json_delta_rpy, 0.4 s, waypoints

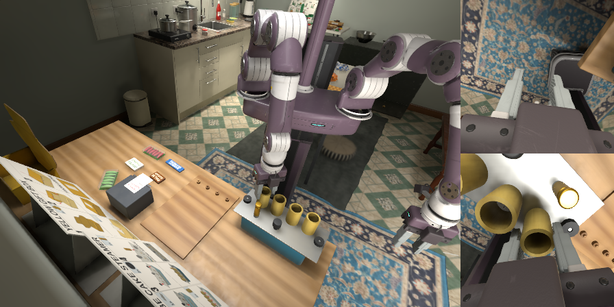R 374 -63 134, 1 0 -100, 49 -87 1, 42. L 469 343 172, 0 0 -100, -12 -99 0, 38. Base. Camera 928 -77 746, -75 -16 -64, -26 96 6

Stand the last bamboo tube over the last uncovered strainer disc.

{"right": {"position": {"x": 0.6, "y": 0.0, "z": -0.2}, "grip": 0.55}, "left": {"position": {"x": 0.0, "y": -0.1, "z": 0.1}, "rotation": {"roll": 0.1, "pitch": 0.0, "yaw": 0.0}}}
